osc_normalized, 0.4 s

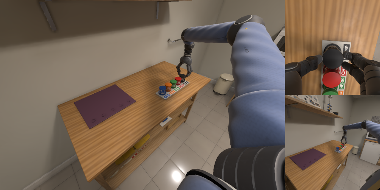R 837 -787 92, -3 -1 -100, -95 -30 3, 52, tips 0 -38 177, 15 36 178, -15 36 178. Base. Head -24 40. Camera 134 -44 627, 70 -31 -65, -41 -91 0

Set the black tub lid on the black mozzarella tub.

[-0.003, -0.004, -0.005, 0.000, 0.000, 0.000, 0.31, 0.000, -0.031, 0.003, 0.000, 0.017, 0.002, 0.000, 0.023, 0.003, 0.000, 0.000, 0.000, 0.000, 0.000]
